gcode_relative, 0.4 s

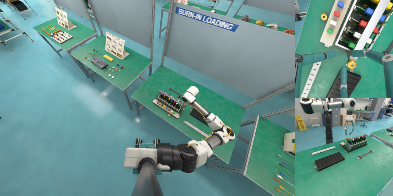R 500 -366 207, 5 -3 -100, 76 -64 6, 36, tips 0 -24 199, 21 12 199, -22 12 199. Base. Camera 40 -9 1197, 47 2 -88, 3 -100 -1

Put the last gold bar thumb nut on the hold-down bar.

G91 G1 X-17.1 Y34.1 Z0.9 A-4.0 B1.2 C35.9 S36.3
